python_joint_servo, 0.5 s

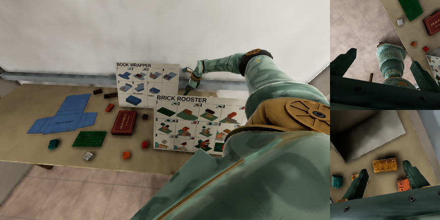R joints 93 69 -119 58 -69 57 -72, 503 -578 83, 28 18 -94, 52 -86 -1, 71. L joints 140 38 -112 94 161 -116 89, 470 203 439, 0 -1 -100, 0 -100 1, 110. Torso joints 320. Base. Head -41 49. Camera 133 -52 593, 50 -44 -75, -66 -75 0
right.servo_j([1.617, 1.199, -2.075, 1.015, -1.200, 0.996, -1.253])
right.gripper.move(0.071)
left.servo_j([2.450, 0.659, -1.948, 1.638, 2.819, -2.016, 1.560])
left.gripper.move(0.110)
torso.move(0.320)
base.move(0.000, 0.000, 0.000)
head.move(-0.720, 0.849)

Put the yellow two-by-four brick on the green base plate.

right.servo_j([1.544, 1.171, -2.051, 0.979, -1.143, 0.934, -1.261])
